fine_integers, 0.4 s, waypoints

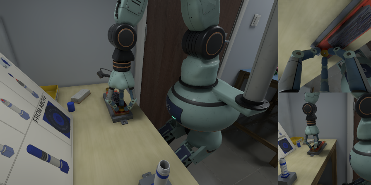R 288 38 51, 0 0 -100, -93 -37 0, 23, tips 0 -21 145, 16 10 144, -17 10 145. Base. Camera 360 469 337, -27 -85 -45, -96 27 7
28838,3758,5148,26033,-17577,-58,2343,0,-2112,14545,1567,962,14438,-1717,955,14528,0,0,0

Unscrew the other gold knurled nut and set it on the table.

28758,3756,4974,26054,-17581,-66,2743,0,-1943,14666,2023,1150,14756,-1716,966,14624,-3,-2,0
